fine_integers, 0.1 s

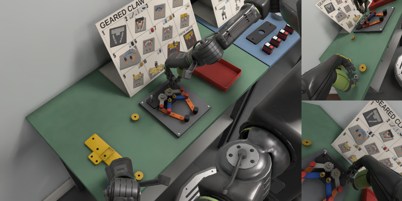R 447 -55 61, 1 0 -100, 98 18 1, 6, tips 15 35 124, 24 55 125, 6 57 125, -10 43 56, -22 42 51. L 286 320 40, -1 -1 -100, -87 50 1, 24, tips 15 -27 124, 24 -66 126, 6 -67 125, -10 -40 66, -22 -39 60. Base. Camera 16 492 915, 40 -40 -82, -70 -71 0
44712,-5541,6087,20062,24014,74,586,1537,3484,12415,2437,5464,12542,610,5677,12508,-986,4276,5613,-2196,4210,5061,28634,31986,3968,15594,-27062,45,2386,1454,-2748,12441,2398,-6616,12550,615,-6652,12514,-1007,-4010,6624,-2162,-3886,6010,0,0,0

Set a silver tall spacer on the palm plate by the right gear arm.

44714,-5532,5796,20068,24011,78,0,1782,4987,11912,2149,4668,12247,612,4953,12214,-1002,4258,5606,-2163,4212,5049,28632,31963,3982,15597,-27068,35,2418,1465,-2728,12444,2414,-6622,12574,612,-6686,12519,-999,-4011,6639,-2141,-3887,6019,-7,-18,-2
